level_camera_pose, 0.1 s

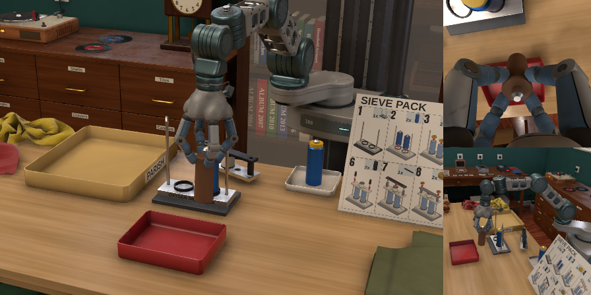R -30 592 1337, -5 100 -7, 29 -6 -96, 36, tips 0 -28 155, 28 0 156, 0 28 156, -27 0 156. Base. Camera 777, 0 39 92, 100 -1 0
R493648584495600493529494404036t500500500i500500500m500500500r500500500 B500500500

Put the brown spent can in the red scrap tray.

R497652580498600498524498403021t500526486i459500473m500460474r540500473
